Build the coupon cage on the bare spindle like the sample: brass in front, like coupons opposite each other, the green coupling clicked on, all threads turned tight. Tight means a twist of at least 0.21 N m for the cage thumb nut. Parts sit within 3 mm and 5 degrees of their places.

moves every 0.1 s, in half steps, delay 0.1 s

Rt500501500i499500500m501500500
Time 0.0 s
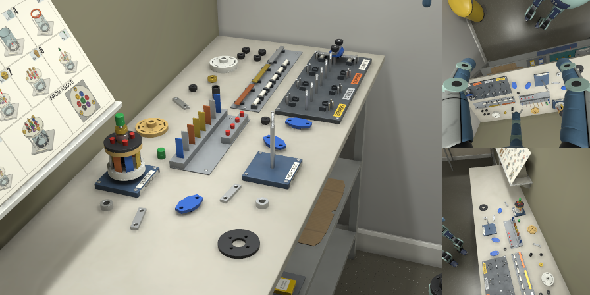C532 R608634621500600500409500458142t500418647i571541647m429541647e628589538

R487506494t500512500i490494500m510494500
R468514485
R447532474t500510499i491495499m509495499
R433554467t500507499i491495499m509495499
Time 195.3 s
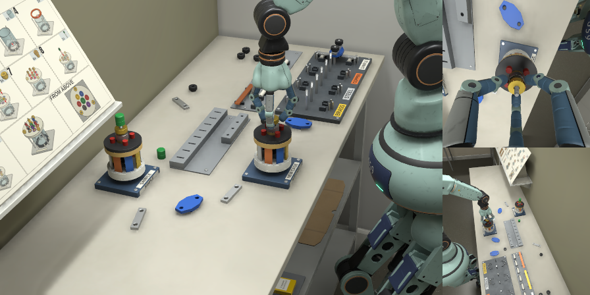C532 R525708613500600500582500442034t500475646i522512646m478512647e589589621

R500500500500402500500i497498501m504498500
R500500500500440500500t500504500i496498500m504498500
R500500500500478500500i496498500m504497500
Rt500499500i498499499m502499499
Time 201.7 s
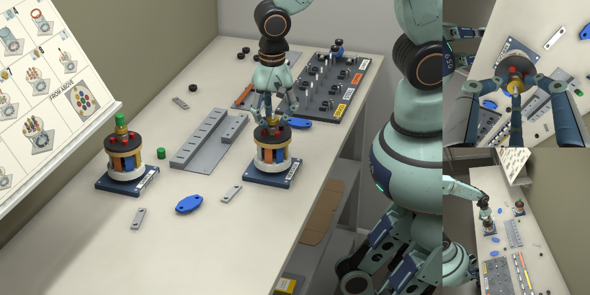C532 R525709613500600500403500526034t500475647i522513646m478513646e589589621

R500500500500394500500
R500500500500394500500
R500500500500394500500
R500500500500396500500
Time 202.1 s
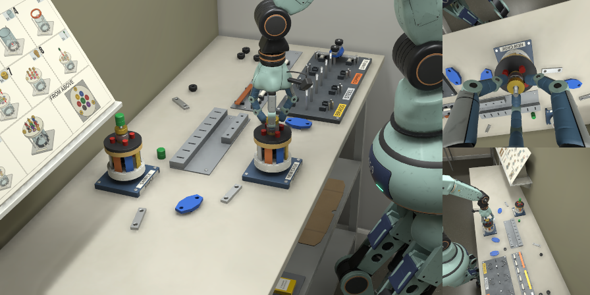C532 R525709613500600500414500448034t500475647i522513646m478513646e589589621

R501500502502396499500
R501500502502394499500
R500500500500394500500
R499500498500396500500
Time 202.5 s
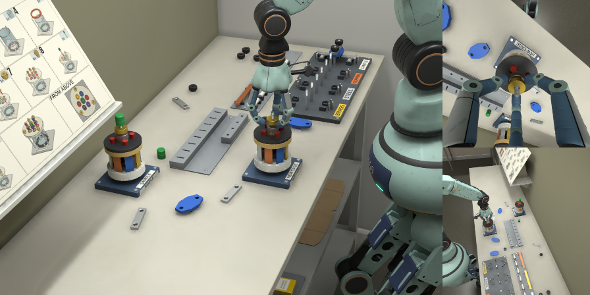C532 R525709613500600500476500403034t500475647i522513646m478513646e589589621

R500500500500394500500
R500500500500394500500
R500500500500394500500
R500500500500394500500
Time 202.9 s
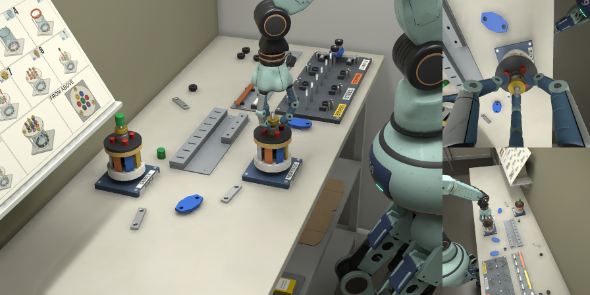C532 R525709613500600500553500415034t500475647i522513646m478513646e589589621

R500500500500394500500t500505500i496498500m504498500
R500500500500394500500
R500500500500404500500t500506500i496498500m504498500
R500500500500438500500t500505500i496498500m500499500
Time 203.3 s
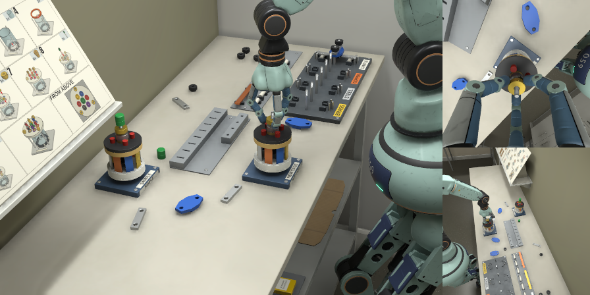C532 R525709613500600500597500478027t500479647i519511647m480511647e589589621

R500500500500476500500t500501499i499499499m502499499
Rt500505497i494494496m508496496
Rt500510495i488491493m515493493
R500500500500508500500t500514494i485489492m517491492
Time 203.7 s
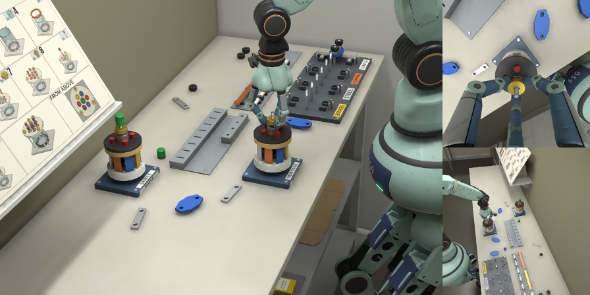C532 R525709613500600500600500496025t500481646i517511646m482510646e589589621

R500500500500546500500t500513494i485489492
R500500500500584500500t500511495i488491494m513492494
R500500500500602500500t500509496i490493495m509493495
R501500502500606500500t500510496i488492494m511492495
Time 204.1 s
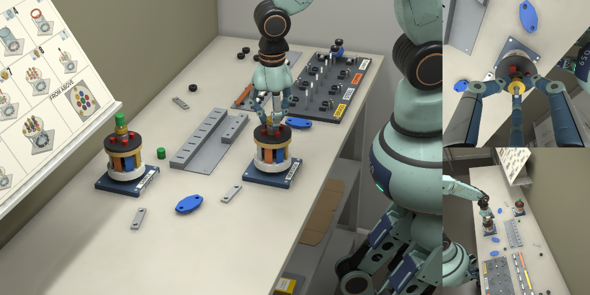C532 R525709613500600500590500456023t500481646i518510646m484511646e589589621

R500500500500606500500t500511495i486492493m512490493
R500500500500606500500t500513494i484491492m514489492
R500500500500606500500
R500500500500608500500
